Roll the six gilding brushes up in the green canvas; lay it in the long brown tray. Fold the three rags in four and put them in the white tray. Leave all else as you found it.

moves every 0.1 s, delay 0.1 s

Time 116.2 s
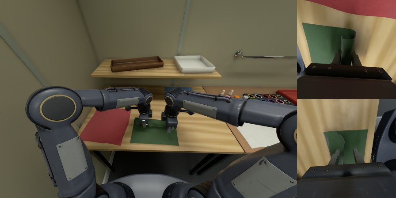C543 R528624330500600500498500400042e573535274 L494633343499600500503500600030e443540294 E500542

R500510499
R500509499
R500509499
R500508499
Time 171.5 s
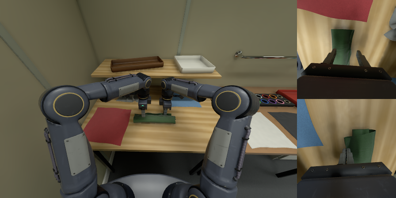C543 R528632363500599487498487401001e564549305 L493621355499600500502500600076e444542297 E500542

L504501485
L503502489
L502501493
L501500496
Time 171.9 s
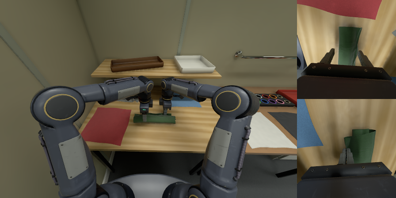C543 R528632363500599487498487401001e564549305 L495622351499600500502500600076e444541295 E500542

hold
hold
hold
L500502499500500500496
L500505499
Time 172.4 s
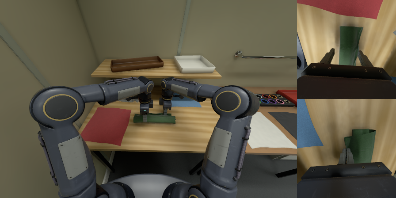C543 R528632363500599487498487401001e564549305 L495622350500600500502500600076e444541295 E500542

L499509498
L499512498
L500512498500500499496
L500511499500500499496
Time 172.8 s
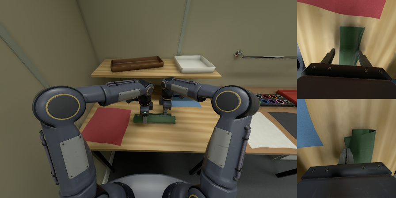C543 R528632363500599487498487401001e564549305 L495627350500600500502500600069e444542296 E500542

L500509499500500500500
L500509499
L500508499
L499507499
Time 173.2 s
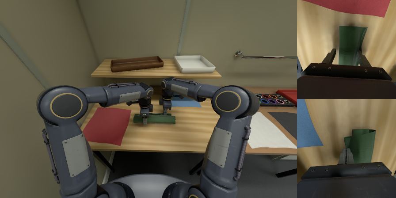C543 R528632363500599487498487401001e564549305 L495631350500600500502500600068e445542298 E500542

L499505499
L500503499
L500501499
L500500499
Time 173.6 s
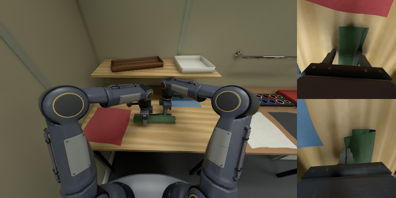C543 R528632363500599487498487401001e564549305 L495633350500600500502500600068e445543298 E500542

hold
hold
L500500500500500500497
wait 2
L500499499500500500497
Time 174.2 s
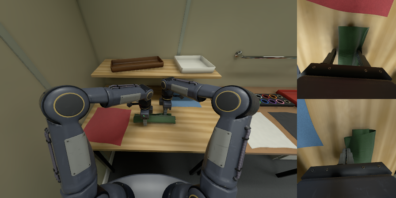C543 R528632363500599487498487401001e564549305 L495633350500600500502500600065e445543298 E500542

hold
L500499499500500500497
hold
L499499499500500500497
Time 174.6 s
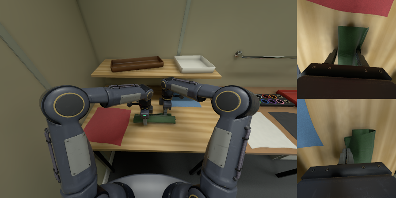C543 R528632363500599487498487401001e564549305 L495633350500600500502500600059e445543298 E500542

hold
L500500499501500500497
hold
L500499499500500500497
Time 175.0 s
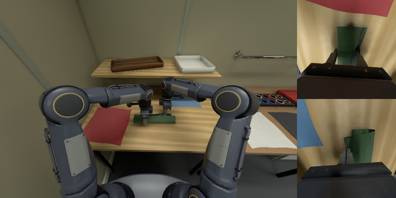C543 R528632363500599487498487401001e564549305 L495633350500600500502500600054e445543298 E500542

hold
L500500500500500500497
hold
L500500499500500500497
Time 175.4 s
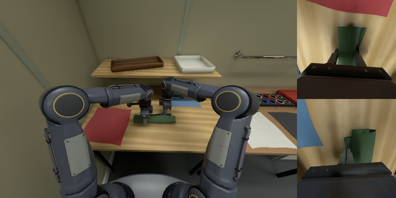C543 R528632363500599487498487401001e564549305 L495633350500600500502500600048e445543298 E500542

hold
L500499499500500500497
hold
hold
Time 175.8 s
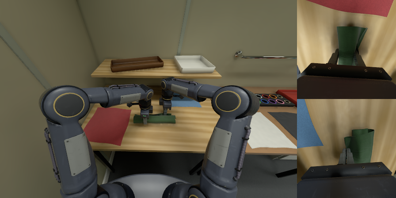C543 R528632363500599487498487401001e564549305 L495633350500600500502500600045e445543298 E500542

hold
hold
L499500500
hold
hold
L500500500
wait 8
R500499499501500500512
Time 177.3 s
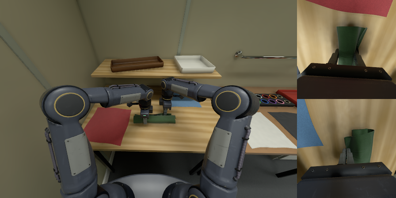C543 R528632363500599487498487401001e564549305 L495633350500600500502500600045e445543299 E500542

hold
hold
hold
hold
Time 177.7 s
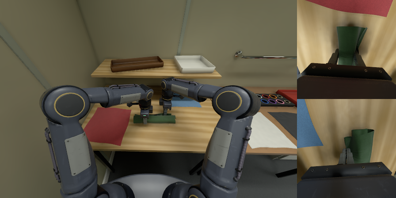C543 R528632363500599488498488401014e565548305 L495633350500600500502500600045e445543299 E500542

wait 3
R500500500
R500500502
R500500504502500500500
R500501505503500500500
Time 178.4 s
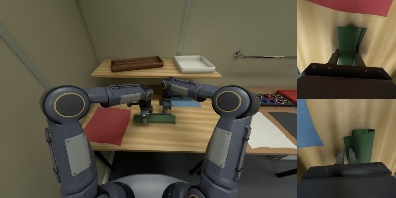C543 R528633364500599488498488401013e564549305 L495633350500600500502500600045e445543299 E500542

R500501506504500500500
R500500508504500500500
R500499509504500500500
R499499509504500500500
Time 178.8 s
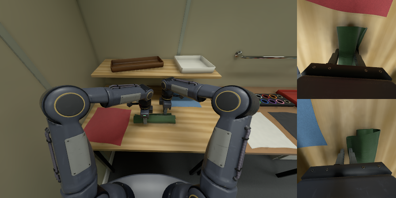C543 R529633367500600494498494400013e564549305 L495633350500600500502500600045e445543299 E500542

R499499509504500500500
R500498508504500500500
R500494507503500500500
R499487505
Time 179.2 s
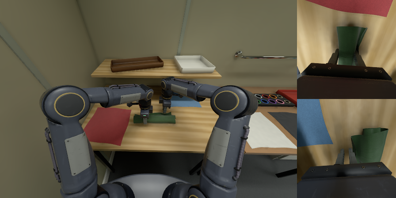C543 R529633371500600499498499400013e564549306 L495633350500600500502500600045e445543299 E500542

R498482500
R498477493
R499480491
R499489494
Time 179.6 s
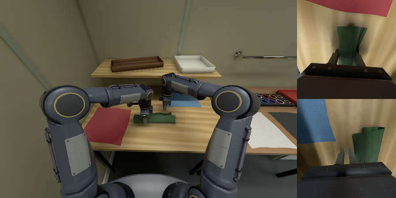C543 R528625370500600500498500400013e564546302 L495633350500600500502500600045e445543298 E500542

hold
R500500500
hold
hold
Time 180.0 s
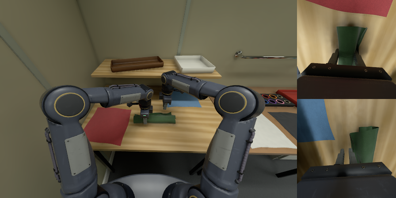C543 R528624370500600500498500400013e564546302 L495633350500600500502500600045e445543299 E500542

R499494490500500500540
R499490481500500500540
R499489475500500500540
R498493473500500500540
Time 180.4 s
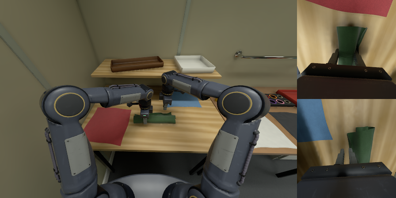C543 R528622366500600500498500400013e565544299 L495633350500600500502500600045e445543298 E500542

R498497474500500500540
R499499475500500500540
R499501480500500500534
R499502484
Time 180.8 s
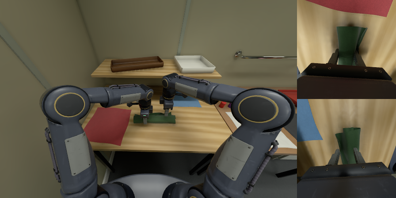C543 R527620354500600500498500400054e568540290 L495633351500600500502500600045e445543299 E500542

R499502488
R499501493
R499500497
hold
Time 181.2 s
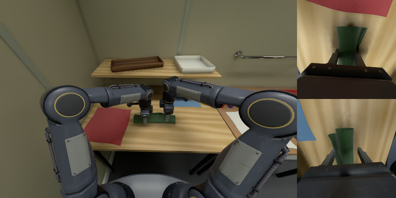C543 R527621350500600500498500400071e569539288 L495633351500600500502500600045e445543299 E500542

hold
R500502499500500500496
R500506499
R500510498
R500512498
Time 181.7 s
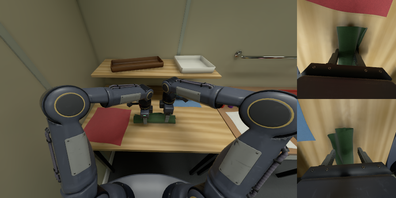C543 R527622350500600500498500400071e569539288 L495633351500600500502500600045e445543299 E500542

R500512499500500500496
R500511499
R500510499
R500510499
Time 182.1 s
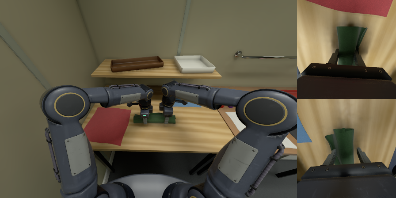C543 R527628350500600500498500400065e568540290 L495633351500600500502500600045e445543299 E500542

R500509499
R500507499
R500504499
R500503499
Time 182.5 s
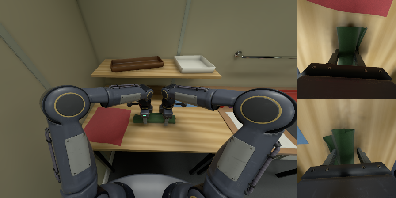C543 R527632350500600500498500400065e568540292 L495633351500600500502500600045e445543299 E500542

R500502499
hold
hold
hold
